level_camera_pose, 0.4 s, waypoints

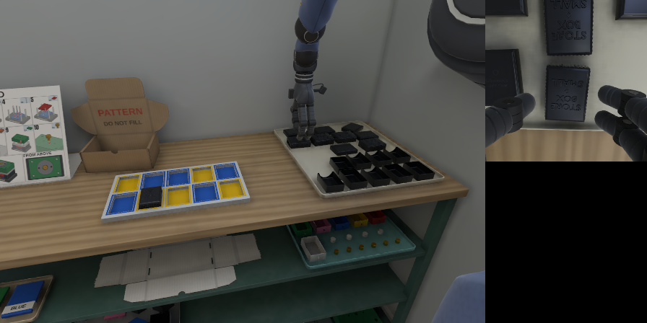R 200 432 988, 0 100 0, 16 0 -99, 66, tips 0 -45 176, 15 44 178, -15 44 178. Base. Camera 498, -1 49 87, 100 2 0
R550608497500600500516500401066t500500500i500500500m500500500 B500500500

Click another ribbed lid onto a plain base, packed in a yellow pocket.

R550613497500600501516501401055t500502501i500499501m500499501
